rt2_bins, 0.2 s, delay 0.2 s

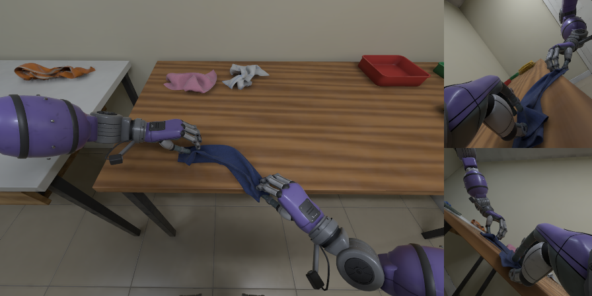R 378 -110 7, 61 49 -62, 48 39 78, 13, tips 15 32 124, 21 60 126, 4 60 125, -13 58 122. L 509 91 26, 10 -52 -85, -16 83 -53, 22, tips 15 -28 124, 21 -65 125, 4 -66 125, -13 -66 122. Base. Head 0 52. Camera 185 0 436, 62 0 -78, 0 -100 0

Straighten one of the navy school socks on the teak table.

0 128 128 129 128 128 128 255 128 130 128 128 125 128 128 125 128 128 125 128 128 128 128 128 128 128 184 128 128 128 128 128 128 128 128 128 128 128 128 128 128 128 128 128
